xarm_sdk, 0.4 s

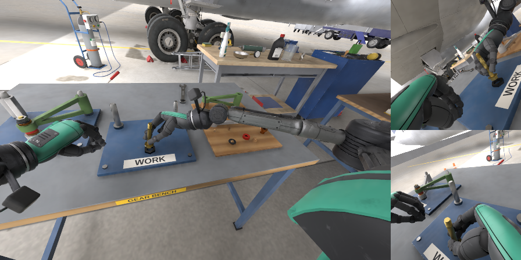R 504 -122 51, -9 80 -59, 99 11 -1, 4, tips 15 36 124, 24 53 125, 6 57 125, -10 43 56, -22 41 51. L 532 10 55, 36 -47 -80, -48 65 -59, 0, tips 15 -41 123, 21 -51 125, 4 -50 125, -12 -51 122, -27 -53 110. Base. Head -31 30. Camera 170 -47 372, 62 -45 -64, -51 -86 11
right.set_servo_cartesian([503.9, -122.3, 50.9, -179.4, -53.9, 95.6])
right.set_gripper_position(37)
right.move_thumb(14.6, 35.8, 123.9)
right.move_index(23.9, 53.0, 125.4)
right.move_middle(5.7, 56.9, 124.6)
right.move_ring(-10.2, 43.0, 56.0)
right.move_little(-21.7, 41.4, 51.0)
left.set_servo_cartesian([532.4, 9.8, 55.4, -143.5, 0.4, -143.3])
left.set_gripper_position(0)
left.move_thumb(14.7, -41.2, 123.5)
left.move_index(21.1, -51.2, 125.4)
left.move_middle(4.0, -49.9, 124.5)
left.move_ring(-12.3, -51.2, 121.7)
left.move_little(-27.2, -52.6, 109.5)
base.move(0.0, 0.0, 0.0)
head.move(-31.1, 29.6)

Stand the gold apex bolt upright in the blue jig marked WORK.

right.set_servo_cartesian([502.1, -119.3, 44.9, -178.3, -48.8, 80.3])
right.set_gripper_position(0)
right.move_thumb(16.3, 51.7, 118.6)
right.move_index(22.0, 45.9, 122.5)
right.move_middle(5.5, 49.6, 121.4)
right.move_ring(-10.3, 43.3, 55.8)
right.move_little(-21.3, 41.4, 51.0)
left.set_servo_cartesian([532.2, 10.0, 55.5, -143.5, 0.4, -143.3])
left.move_thumb(15.5, -43.9, 122.6)
left.move_index(20.8, -49.1, 124.5)
left.move_middle(4.0, -49.7, 124.4)
left.move_ring(-12.3, -51.1, 121.7)
left.move_little(-27.1, -52.5, 109.5)
base.move(0.0, 0.1, 0.0)
